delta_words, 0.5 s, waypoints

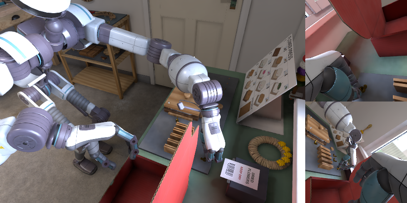R -133 532 345, 42 88 -22, 86 -31 42, 46, tips 22 25 153, 30 92 154, 6 91 154. L 163 706 448, 0 100 -3, -22 3 97, 0, tips 21 -49 154, 24 -68 155, 9 -54 92. Base. Camera 740, -5 67 74, 100 7 0

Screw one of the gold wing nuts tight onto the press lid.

R open 1t500500500i500501500m500500500 L up 21 away 1t502484494i503517494m500501492 B500500500
